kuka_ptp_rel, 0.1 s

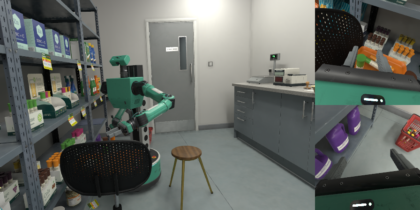R joints -66 7 -13 128 135 107 121, -68 -345 533, -43 -70 -56, -90 32 29, 110. L joints 59 65 -65 67 -27 29 -79, 778 540 827, 86 -45 -25, -46 -89 0, 46. Torso joints 460. Base. Camera 1530 1391 1170, -81 -56 -17, -56 83 -5

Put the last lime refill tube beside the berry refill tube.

L: PTP_REL {A1 -0.45, A2 -0.85, A3 0.56, A4 -1.53, A5 0.32, A6 0.72, A7 -1.01}
